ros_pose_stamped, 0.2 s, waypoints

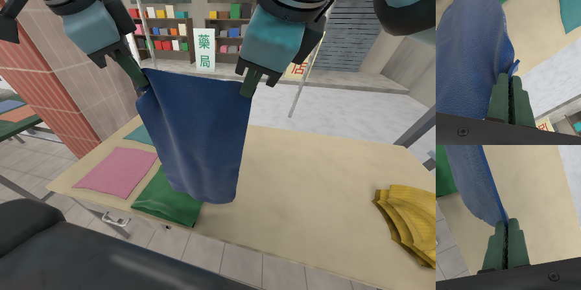R 406 38 1307, 47 23 -85, 88 -12 45, 3. L 403 249 1305, 47 -2 -88, 69 64 35, 3. Base. Head 15 42. Camera 148 23 1401, 72 19 -67, 26 -97 0
right_pose: {position: {x: 0.4057, y: 0.0380, z: 1.3072}, orientation: {x: 0.704, y: 0.657, z: 0.259, w: 0.079}}
right_gripper: {position: 0.0026}
left_pose: {position: {x: 0.4027, y: 0.2491, z: 1.3054}, orientation: {x: 0.416, y: 0.877, z: 0.095, w: 0.221}}
left_gripper: {position: 0.0034}
base: {forward: 0.0000, left: 0.0000, turn_left: 0.000}
head: {pan: 0.262, tilt: 0.732}

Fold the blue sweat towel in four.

right_pose: {position: {x: 0.4055, y: 0.0372, z: 1.3073}, orientation: {x: 0.704, y: 0.656, z: 0.261, w: 0.077}}
right_gripper: {position: 0.0005}
left_pose: {position: {x: 0.4022, y: 0.2484, z: 1.3061}, orientation: {x: 0.416, y: 0.877, z: 0.096, w: 0.221}}
left_gripper: {position: 0.0053}
base: {forward: -0.0158, left: 0.0444, turn_left: -0.002}
head: {pan: 0.263, tilt: 0.730}
